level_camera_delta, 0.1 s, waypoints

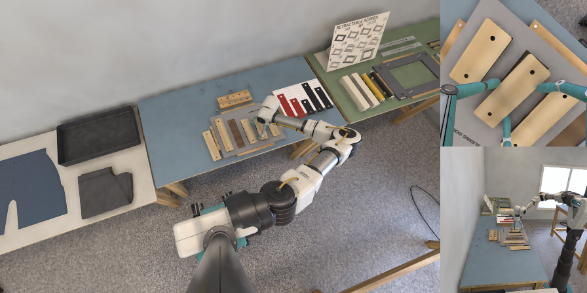R 258 1111 544, 3 100 2, -89 4 -46, 77, tips 0 -33 201, 31 33 191, -54 16 201. Base. Camera 1138, 0 93 36, 100 0 0

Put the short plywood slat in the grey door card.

R500502501500500501499t500503500i500500499m497498500 B500500500
